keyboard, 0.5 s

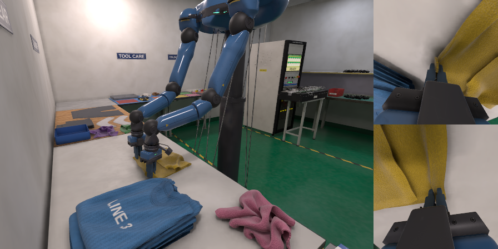R -273 476 958, -3 100 -3, -80 -5 -60, 9. L -169 479 775, -6 100 -6, 52 8 85, 7. Base. Camera 1278, 0 29 96, 100 1 0

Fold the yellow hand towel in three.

R> d8 r27 w7 k2 j3 x3 L> d11 r45 w9 k2 e5 j2 x1
